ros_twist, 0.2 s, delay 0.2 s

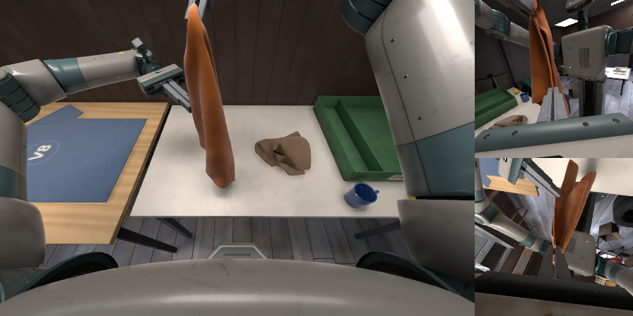R 500 77 549, -77 27 -57, -18 -96 -21, 6. L 511 134 356, -70 -70 -14, -70 71 0, 3. Base. Head 0 54. Camera 130 2 640, 58 0 -82, 0 -100 0

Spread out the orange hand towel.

right_twist: {linear: {x: 0.013, y: -0.015, z: -0.001}, angular: {x: -0.09, y: 0.00, z: -0.25}}
right_gripper: {position: 0.005}
left_twist: {linear: {x: 0.011, y: 0.030, z: 0.024}, angular: {x: 0.13, y: -0.07, z: 0.15}}
left_gripper: {position: 0.000}
cmd_vel: {linear: {x: 0.000, y: 0.000}, angular: {z: 0.00}}
head: {pan: 0.00, tilt: 0.00}
